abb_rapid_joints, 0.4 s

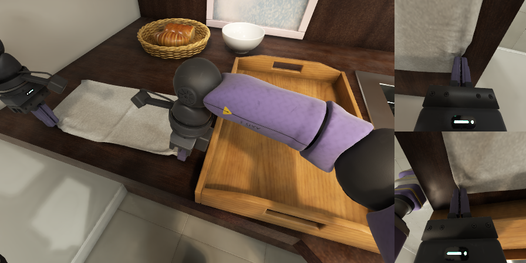R joints 89 -5 -83 80 -99 86 -7, 341 135 21, 1 17 -99, 100 1 1, 2. L joints 51 77 -31 64 -96 98 -103, 324 466 19, 4 -14 -99, -100 -8 -2, 2. Torso joints 290. Camera 132 31 349, 62 22 -75, 34 -94 0
T_ROB_R: MoveAbsJ [88.7,-5.0,-82.7,79.8,-99.4,86.2,-6.8], vmax, fine, tool0;
T_ROB_R: g_MoveTo 2.1;
T_ROB_L: MoveAbsJ [50.8,77.1,-31.5,64.1,-95.8,97.6,-103.1], vmax, fine, tool0;
T_ROB_L: g_MoveTo 1.8;
Set_torso [290.0];

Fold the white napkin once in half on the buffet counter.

T_ROB_R: MoveAbsJ [88.2,-5.0,-82.8,79.7,-99.2,86.0,-6.7], vmax, fine, tool0;
T_ROB_R: g_MoveTo 5.4;
T_ROB_L: MoveAbsJ [50.6,76.9,-31.7,63.9,-96.0,97.8,-103.2], vmax, fine, tool0;
T_ROB_L: g_MoveTo 0.0;
